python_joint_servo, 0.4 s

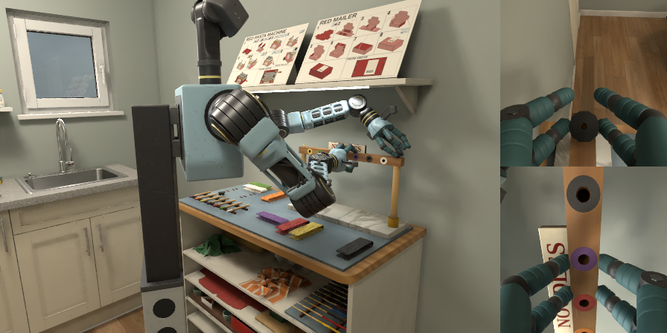R joints 42 -4 -66 75 -46 -34 -100, 601 184 1146, 86 50 1, 1 0 -100, 21, tips 19 -18 131, 19 19 131, -19 19 131, -19 -18 131. L joints 73 13 -47 49 81 -67 50, 696 29 1189, 36 -67 -66, -88 -47 0, 18, tips 19 18 131, 19 -17 131, -19 -21 132, -19 22 132. Torso joints 841. Base. Camera -85 -911 1368, 25 95 -20, 96 -26 -2
right.servo_j([0.727, -0.063, -1.146, 1.303, -0.806, -0.598, -1.745])
right.gripper.move(0.021)
right.move_thumb(0.019, -0.018, 0.131)
right.move_index(0.019, 0.019, 0.131)
right.move_middle(-0.019, 0.019, 0.131)
right.move_ring(-0.019, -0.018, 0.131)
left.servo_j([1.278, 0.227, -0.826, 0.861, 1.415, -1.162, 0.876])
left.gripper.move(0.018)
left.move_thumb(0.019, 0.018, 0.131)
left.move_index(0.019, -0.017, 0.131)
left.move_middle(-0.019, -0.021, 0.132)
left.move_ring(-0.019, 0.022, 0.132)
torso.move(0.841)
base.move(0.000, 0.000, 0.000)

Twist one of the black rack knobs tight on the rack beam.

right.servo_j([0.725, -0.060, -1.149, 1.301, -0.803, -0.596, -1.746])
right.gripper.move(0.006)
right.move_thumb(0.019, 0.012, 0.116)
right.move_index(0.019, -0.026, 0.099)
right.move_middle(-0.019, -0.026, 0.099)
right.move_ring(-0.019, 0.028, 0.091)
left.servo_j([1.211, 0.335, -0.952, 1.242, 1.009, -1.033, 1.639])
left.gripper.move(0.041)
left.move_thumb(0.019, 0.029, 0.131)
left.move_index(0.019, -0.029, 0.131)
left.move_middle(-0.019, -0.030, 0.131)
left.move_ring(-0.019, 0.031, 0.131)
